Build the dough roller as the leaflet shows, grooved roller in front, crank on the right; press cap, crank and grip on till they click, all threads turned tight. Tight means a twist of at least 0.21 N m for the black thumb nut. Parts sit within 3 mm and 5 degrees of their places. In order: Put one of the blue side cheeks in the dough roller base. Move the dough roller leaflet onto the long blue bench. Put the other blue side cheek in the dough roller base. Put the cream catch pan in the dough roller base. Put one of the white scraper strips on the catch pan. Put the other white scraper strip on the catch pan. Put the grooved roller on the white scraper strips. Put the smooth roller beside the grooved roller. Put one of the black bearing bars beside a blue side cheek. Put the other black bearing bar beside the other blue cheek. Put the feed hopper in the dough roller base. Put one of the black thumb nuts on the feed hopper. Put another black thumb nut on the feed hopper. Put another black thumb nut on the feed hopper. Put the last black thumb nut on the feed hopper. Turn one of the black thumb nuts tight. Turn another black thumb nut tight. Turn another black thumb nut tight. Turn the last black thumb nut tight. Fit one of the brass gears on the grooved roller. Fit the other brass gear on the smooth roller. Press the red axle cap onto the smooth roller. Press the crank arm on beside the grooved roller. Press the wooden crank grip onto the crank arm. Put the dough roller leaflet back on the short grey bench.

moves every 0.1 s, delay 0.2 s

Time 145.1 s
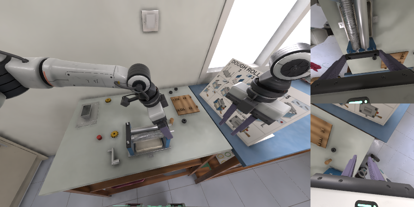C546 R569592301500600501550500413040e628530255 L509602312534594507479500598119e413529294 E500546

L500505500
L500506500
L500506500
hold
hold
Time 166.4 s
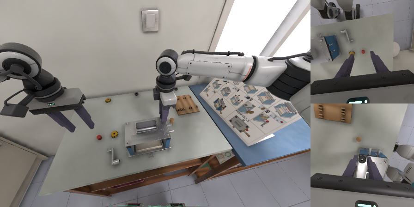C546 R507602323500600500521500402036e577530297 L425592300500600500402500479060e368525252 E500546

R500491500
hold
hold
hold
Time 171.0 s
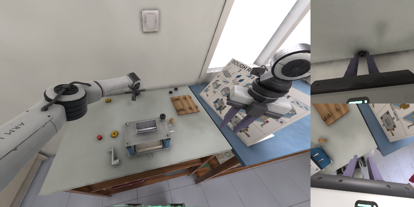C546 R570592301500600501590500455036e629532254 L460630400488582557402500479027e437552297 E500546

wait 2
L501495498499501501500
L501490494498503501500
L501483484496510502500
L501478472492518503500
L502476461489526504500
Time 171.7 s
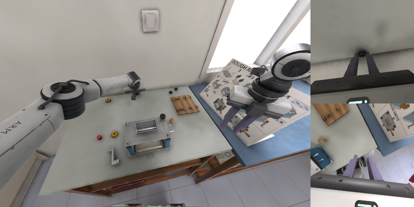C546 R570592301500600501590500456036e629532254 L461627397490583555401499484027e430547298 E500546

L503478454487532504500
L504480451488536503500
L504481449489537502500
L504481448490537500500
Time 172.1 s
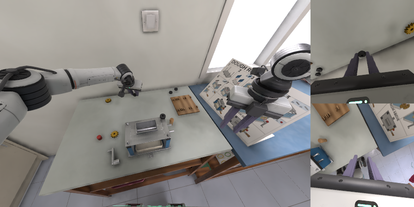C546 R570592302500600501590500456036e629532254 L462617380505590543404493526027e410537294 E500546

L504480449492538498500
L504481449494538496500
L504480449495538495500
L504480448497538493500e475500482
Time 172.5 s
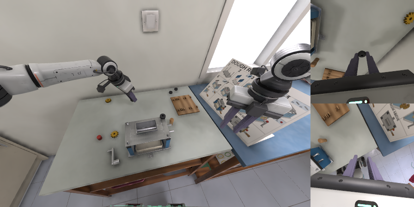C546 R570592301500600500590500455036e629532254 L464609357525594524433499574027e395534286 E500546

L504480448499538491500e477501481
L504481448500537489500
L503482448501536488500
L502486453502531488500
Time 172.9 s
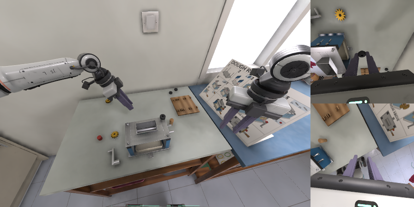C546 R570591301500600500590500456036e629532254 L465599335542591502484505599027e384534277 E500546

L502494460502525490500
L502500475501516493500
L501504488500507496500
L500503495
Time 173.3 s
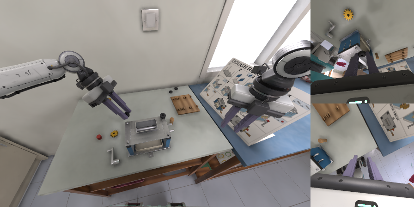C546 R570591302500600501590500455036e629532254 L466594316553583485527500596027e378538271 E500546

hold
hold
hold
L500503500
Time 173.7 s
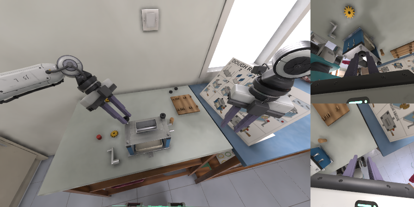C546 R570591301500600501590500455036e629532254 L466595314555582483530500595027e378539271 E500546

L500506500
L500509499
L500509499
L499507499
L499505500
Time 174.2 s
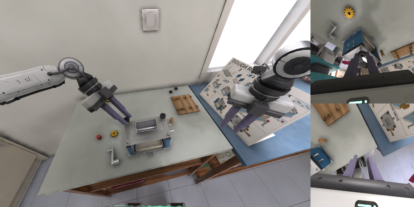C546 R570591301500600501590500456036e629532254 L467598313555582483530500595027e378540270 E500546

L500503500
hold
hold
hold
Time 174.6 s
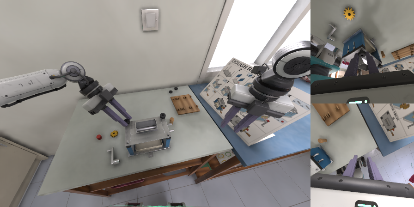C546 R570591301500600501590500456036e629532254 L466600313555582483530500595027e378541270 E500546

hold
L499499500500501500510
L499499500500501500509
hold
hold
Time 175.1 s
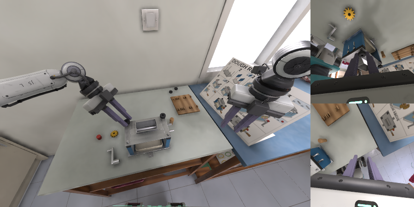C546 R570591301500600501590500456036e629532254 L466600313555582482531500595027e378541271 E500546

hold
hold
L500500501
L497495502
L493489502
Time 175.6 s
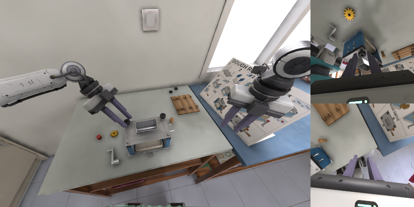C546 R570591302500600501590500455036e629532254 L466600313555582482531500595036e378541271 E500546

L491487502
L492488503
L495493502
hold
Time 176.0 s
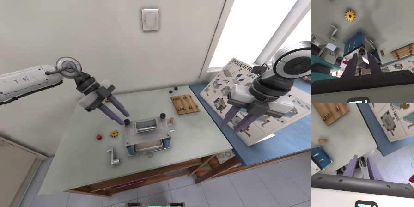C546 R570591302500600501590500456036e629532254 L463595314555582482531500595036e377539269 E500546

hold
L496498499500500502500
L489496497501500504500
L476495493503500509500
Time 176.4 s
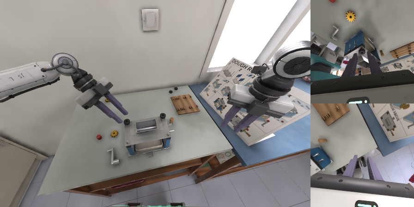C546 R570591301500600501590500455036e629532254 L462594315554582482531500595036e377539269 E500546

L462494488505500516500
L452496482507500522500
L447498479508500525500
L449498480508500524500e488488478
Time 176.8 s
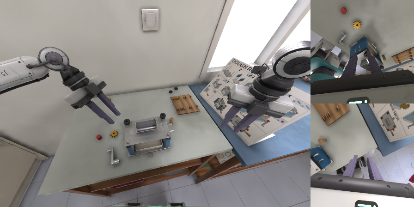C546 R570591301500600501590500456036e629532254 L449591310538592488531500595036e372534262 E500546

L455498482507500521500e491489481
L468499487504500516500e495494489
L482500493502500509500e498498495
L492500497501500504500e499502498
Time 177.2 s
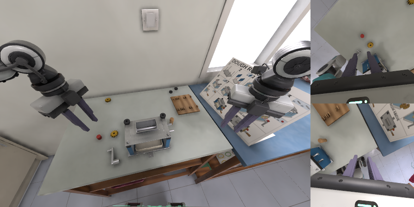C546 R570591302500600501590500455036e629532255 L428591302506600499531499595036e367530254 E500546

Le500501500
hold
hold
B500500501
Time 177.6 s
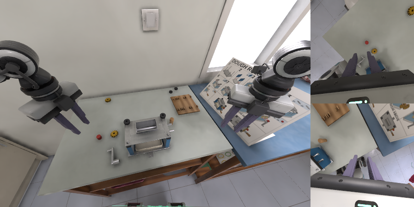C546 R570591302500600501590500455036e629532254 L425591300500600501530499595036e367530253 E500546

B500500511
B500500529
B500500545
R498500501 B500500553
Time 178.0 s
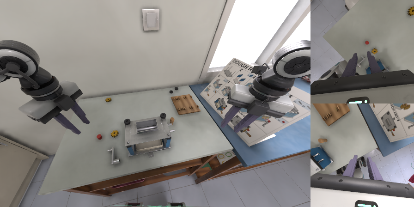C546 R570591302500600501590500455036e628532257 L425590301500600500531500595036e366530251 E500546

L499500499 B500500552
R500500500 B500500542
B500500525
R501500499 L501500501
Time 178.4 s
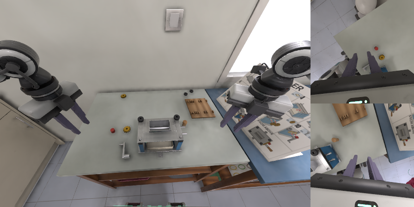C546 R570591302500600500590500455036e628532257 L425591300500600501531499595036e367530251 E500546

L502500501
R501500500
hold
hold
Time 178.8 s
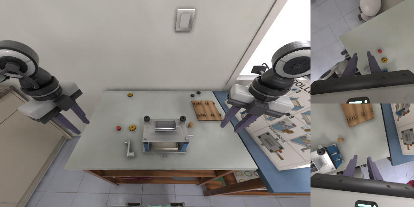C546 R570591301500600500590500456036e628532255 L425590301500600501531499595036e367530253 E500546

hold
R500502506501505501500
R500505515503511502507
R500509529504520503500
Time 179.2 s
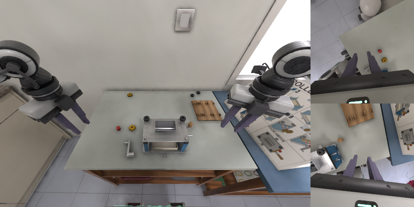C546 R570591303499600501588501453036e629532255 L425591301500600501531499595036e367530253 E500546

R500512542506530506500
R500515550507536508500
R500516554508539510500
R500516556507539512500e492505514
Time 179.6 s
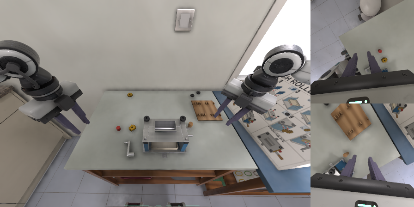C546 R570596320494599510561512421043e627534259 L425591300500600501531499595036e367530253 E500546

R500515556506539513500
R501515556506539514500
R500515556505538516500
R500515556504538518500
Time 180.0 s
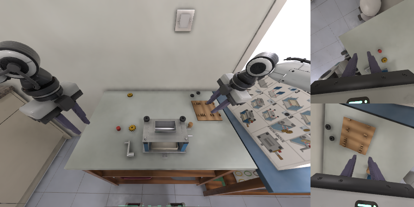C546 R570604344485596525502525403043e623538266 L425591300500600501531499595036e367530253 E500546

R500515556503537519500e486512517
R500516556502536521500e483512519
R499516555502535521500
R498517550501531520500
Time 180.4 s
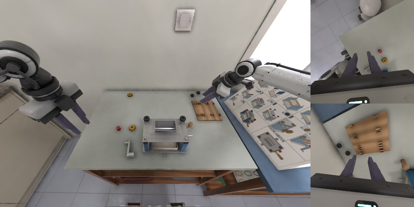C546 R570610369476589538443519420043e615543274 L425590300500600501531499595036e367530253 E500546

R497518543500525517500
R498515530501516511500
R498510517501508505500
R498504507
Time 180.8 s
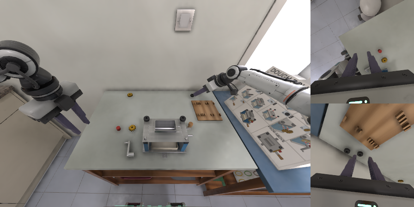C546 R569618387471583548415501447043e605551282 L425591300500600501531499595036e367530253 E500546

hold
hold
hold
R499506504501500500500
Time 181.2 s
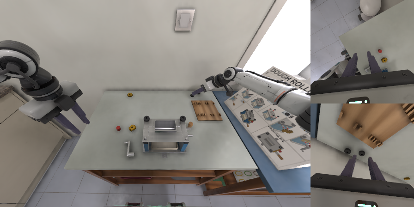C546 R568619389471582549414500449043e603551283 L425591300500600501531499595036e367530253 E500546

R498513508
R495519511
R494521513501501500500
R495517510
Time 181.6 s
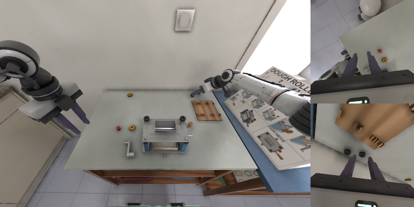C546 R567624392471582549414500449043e599554286 L425591300500600501531499595036e367530253 E500546

R497510506
R498504503500500500500
hold
R500500500
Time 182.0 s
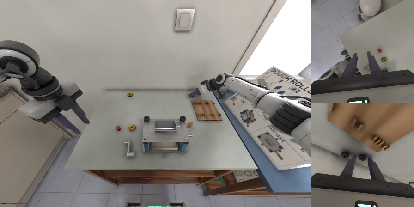C546 R566629395471582550414500450043e593557288 L425591300500600501531499595036e367530253 E500546

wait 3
R500500500500500500460
R500500500500500500460
R500500500500500500460
R500500500500500500460
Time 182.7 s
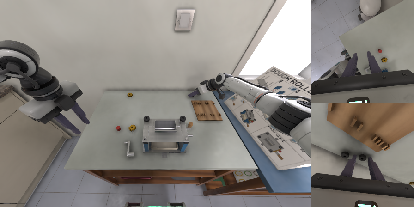C546 R566629395471582550414501450042e593557288 L425591300500600501531499595036e367530253 E500546

R500500500500500500490
R500500500500500500490
R500500500500500500490
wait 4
R500494499500499500500
R499485496499497499500
R496472489498491496500
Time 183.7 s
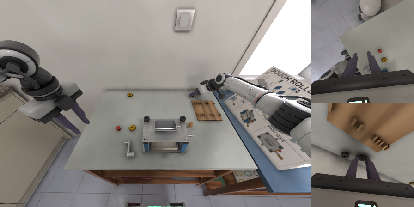C546 R566629395471582550414501449027e593557288 L425591300500600501531499595036e367530253 E500546

R493461481496483492500e512474499
R490455472495476490500e511470500
R487454466494471490500e507472500
R485458459493469491500e506476498
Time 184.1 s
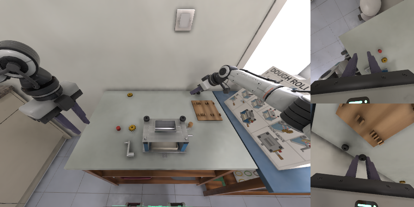C546 R563615389470586541425506434027e599547287 L425591300500600500531500595036e367530253 E500546

R482463454493468493500e506477498
R480470449493467494500e507482495
R479477445493467496500
R478483442494467498500
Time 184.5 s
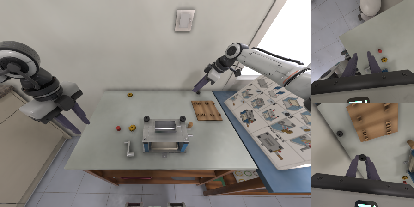C546 R557597370468593519464507407026e603537286 L425590300500600500531500595036e367530253 E500546

R477489440494466500500
R477494439493466502500
R477498439493467503500e504502498
R477499439493467505500e504502497
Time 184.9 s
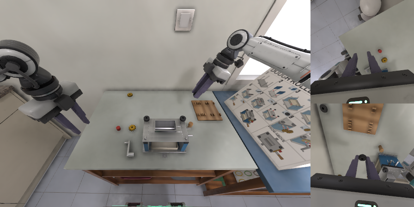C546 R547591344467594495514500401026e606537283 L425590301500600501531499595036e367530253 E500546

R477499439493467507500
R477500439493468509500
R477500440493469510500
R480504447494473510500
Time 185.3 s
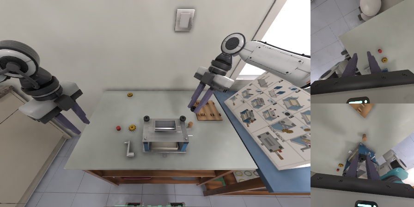C546 R537590318469590471560495420026e608539282 L425590300500600500531500595036e367530253 E500546

R483509456494478510500
R489511472495487507500
R494510487498494503500
R497506495
